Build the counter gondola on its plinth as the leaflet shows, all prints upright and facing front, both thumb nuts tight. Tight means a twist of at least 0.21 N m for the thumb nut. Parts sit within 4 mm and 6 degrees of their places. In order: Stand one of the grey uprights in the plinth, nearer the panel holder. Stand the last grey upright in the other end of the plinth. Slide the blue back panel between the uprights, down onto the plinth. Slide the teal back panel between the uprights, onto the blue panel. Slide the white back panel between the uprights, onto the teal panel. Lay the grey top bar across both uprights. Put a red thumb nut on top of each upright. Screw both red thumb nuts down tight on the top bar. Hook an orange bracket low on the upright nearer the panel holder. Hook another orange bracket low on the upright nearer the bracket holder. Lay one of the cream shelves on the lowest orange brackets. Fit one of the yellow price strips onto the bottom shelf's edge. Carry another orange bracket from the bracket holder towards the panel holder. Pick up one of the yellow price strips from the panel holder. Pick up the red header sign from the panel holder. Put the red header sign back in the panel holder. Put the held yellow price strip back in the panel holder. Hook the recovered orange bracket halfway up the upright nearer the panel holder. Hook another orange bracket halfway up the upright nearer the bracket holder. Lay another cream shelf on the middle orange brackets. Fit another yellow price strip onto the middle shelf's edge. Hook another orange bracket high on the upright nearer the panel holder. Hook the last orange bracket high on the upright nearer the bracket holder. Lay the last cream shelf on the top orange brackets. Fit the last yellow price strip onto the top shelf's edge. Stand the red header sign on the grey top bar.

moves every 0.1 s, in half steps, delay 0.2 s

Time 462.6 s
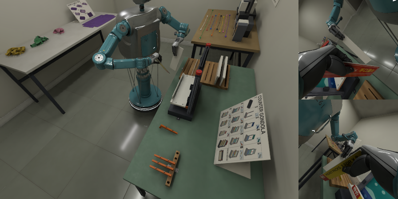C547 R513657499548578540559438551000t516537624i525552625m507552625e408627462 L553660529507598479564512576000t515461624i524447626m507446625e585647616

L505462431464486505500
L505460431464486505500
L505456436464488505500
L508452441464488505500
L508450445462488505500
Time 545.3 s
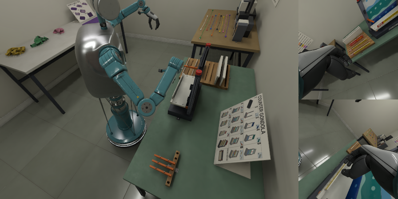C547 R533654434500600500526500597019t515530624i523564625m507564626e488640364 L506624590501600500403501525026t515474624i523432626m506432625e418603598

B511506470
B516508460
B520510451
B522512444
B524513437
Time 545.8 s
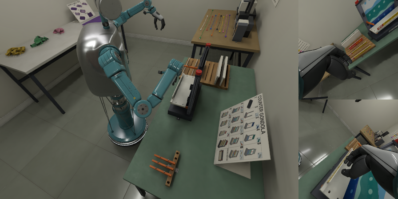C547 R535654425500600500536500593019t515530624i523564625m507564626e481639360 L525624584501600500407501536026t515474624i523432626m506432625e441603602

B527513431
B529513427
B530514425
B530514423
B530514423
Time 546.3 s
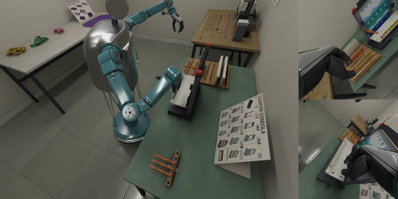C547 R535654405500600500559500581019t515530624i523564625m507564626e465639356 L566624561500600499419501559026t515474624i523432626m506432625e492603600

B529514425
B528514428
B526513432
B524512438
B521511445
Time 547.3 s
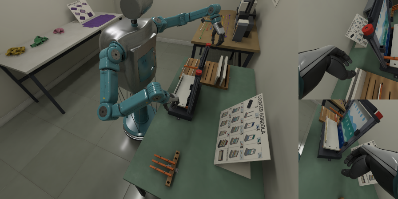C547 R520654370500600500590500544019t515530624i523564625m507564626e438639359 L621624493500600499456501590026t515474624i523432626m506432625e569603566

hold
hold
hold
hold
hold
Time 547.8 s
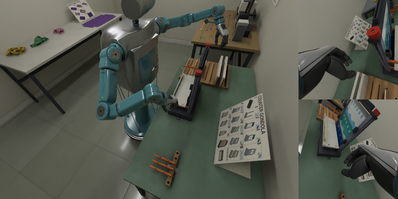C547 R520654370500600500591500542019t515530624i523564625m507564626e437639359 L622624491500600499457501590026t515474624i523432626m506432625e571603564

R500508500e494498493 L500510500e501516496
R500526500e489504485 L501526498e505540493
R503542499e486514480 L503542497e507556492
R503548499e488522481 L503548499e507560494
R500544500e490522481 L500544500e506558496
R497532501e492518482 L497532501e507552494
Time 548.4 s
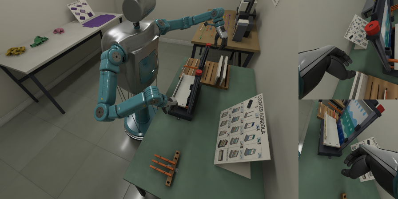C547 R520662370499600500591500542019t515530624i523564625m507564626e434642356 L623632491500600499457501590026t515474624i523432626m506432625e572613563

R497516501e492504486 L497514501e505534493
Re495494492 Le501514496
hold
hold
hold
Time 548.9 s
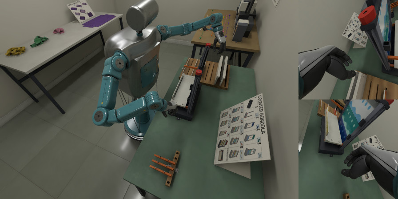C547 R520666370500600500591500542019t515530624i523564625m507564626e433643353 L622636491501600499457501590026t515474624i523432626m506432625e573621562

R499506491498496499500m500499499 L500502500
R496510481495492496500t501504499i500498500m500497499
R491518462493488491500t500501500i500499500m500499500
R488526446490482488500t500503500m500499500
R483532432486476486500t500498500m500501500
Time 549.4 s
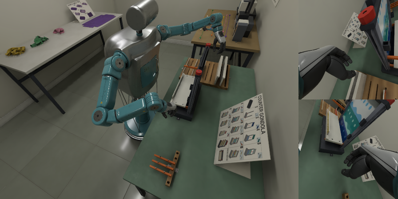C547 R519668367502600498589499546016t515532624i523563625m507562625e430643353 L622636491500600499457501590026t515474624i523432626m506432625e573621562

R481536422482474485500t500499500
R479536419482472485500
R478536419482472485500
R479536419482472485500
R483538421481472482500
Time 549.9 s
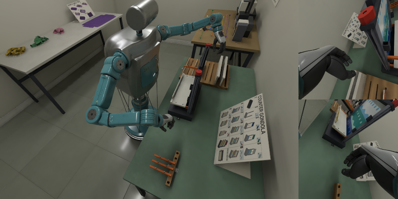C547 R515677345519597486574495567016t515531624i523563625m507563625e424642354 L622636491500600499457501590026t515474624i523432626m506432625e573621562

R487544427481472482500
R491548428482472485500
R498550437482474487500
R505550446483476487500
R507544458485480488500
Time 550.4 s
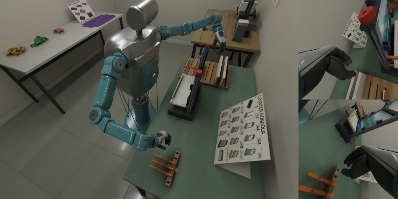C547 R513689325539590479554496584016t515531624i523563625m507563625e429646355 L622636491500600499457501590026t515474624i523432626m506432625e573621562

R508536469488484491500
R506526479491490495500
R505516487
R502508494498498499500
hold
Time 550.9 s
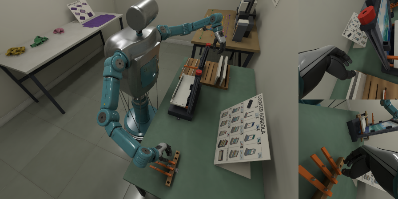C547 R515697317548585478543500590016t515531624i523563625m507563625e438649355 L622636491500600499457501590026t515474624i523432626m506432625e573621562

hold
hold
hold
R505510498
R511522494
R519534490
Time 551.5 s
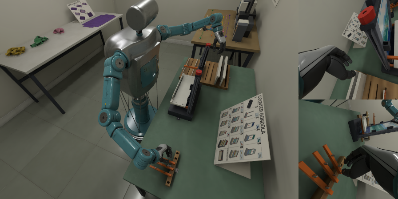C547 R515698317548585478542500591016t515531624i523563625m507563625e439649355 L622636491500600499457501590026t515474624i523432626m506432625e573621562

R524538488
R520532493
R512520496498500499500
R503510497
hold
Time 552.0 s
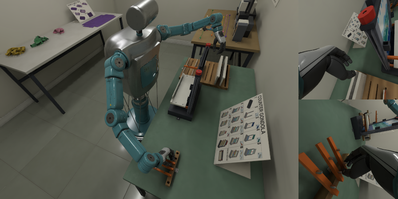C547 R520706315549585478542500591016t515531624i523563625m507563625e448650356 L622636491500600499457501590026t515474624i523432626m506432625e573621562

hold
hold
Rt500503500i500496500m500496500
hold
Ri500495500m500496500
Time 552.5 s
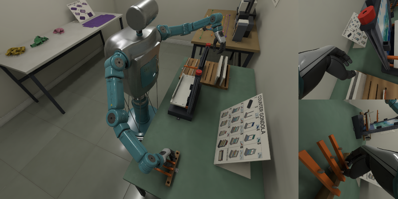C547 R521707315549584477542500591015t515532624i523562625m507562625e448650356 L622636491500600499457501590026t515474624i523432626m506432625e573621562

Rt500503500i500495500m500495500
Ri501500500
Rt500503501i500501500m499500500
Rt500502499i499497499m499498499
Rt501508497i499493498m499495497
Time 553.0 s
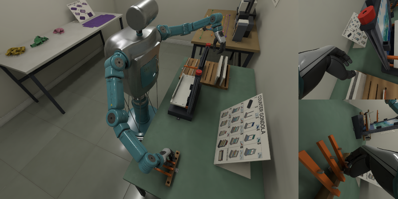C547 R521706315549584477542500591008t515535624i524559626m507558626e448651356 L622636491500600499457501590026t515474624i523432626m506432625e573621562

Rt501514494i498490497m500491496
Rt502516494i498490497m500491496
hold
hold
R501492498
R499480497t501515494
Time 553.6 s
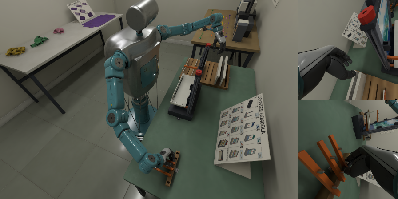C547 R521707315549584478542500591005t515537624i523557626m507556625e448651356 L622636491500600499457501590026t515474624i523432626m506432625e573621562

R498464499
R498450499
R499442504
R502442511503500499500
R506440530
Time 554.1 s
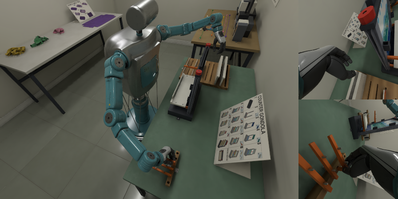C547 R520696315549584477542500591005t515537623i523556626m507556625e444648355 L622636491500600499457501590026t515474624i523432626m506432625e573621562

R510434551505500498500
R511434573508498497500
R513438584508498495500e455494504
R514444593508500495500
R514448597508500497500
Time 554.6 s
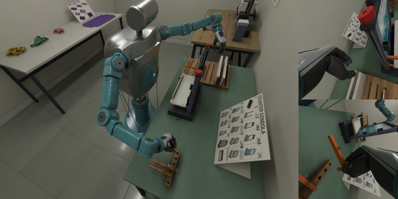C547 R523680330551584481542495591005t515537623i523556626m507556625e434647355 L622636491500600499457501590026t515474624i523432626m506432625e573621562

R515452600508498497500
R517456601506498496500
R519460601506500496500
R520462604508500497500
R520464604508498497500
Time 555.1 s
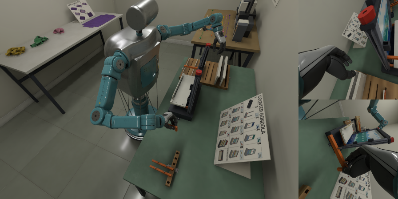C547 R527666359553584486542489590005t515537623i523556626m507556625e428647356 L622636491500600499457501590026t515474624i523432626m506432625e573621562

R523466603506498496500
R527468602506498496500
R529468603508498495500
R532472600508500495500
R538474596508500497500
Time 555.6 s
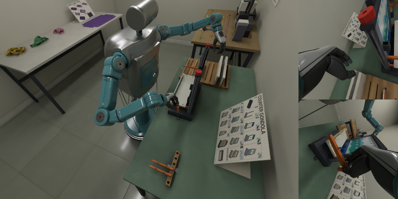C547 R533657388556582491541482590005t515537623i523556626m507556625e435651357 L622636491500600499457501590026t515474624i523432626m506432625e573621562

R545480584508498497500
R550486564508498495500
R550494536511500494500
R548502510511500494500
R541508492511500494500
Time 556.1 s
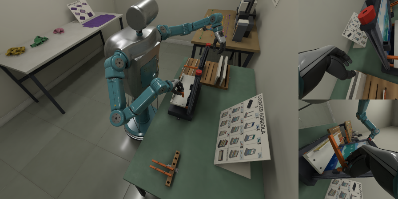C547 R544653404559581497540475588005t515537623i523556626m507556625e453657362 L622636491500600499457501590026t515474624i523432626m506432625e573621562

R528508487508500495500
R514506490505500498500
hold
Rt500515495
hold
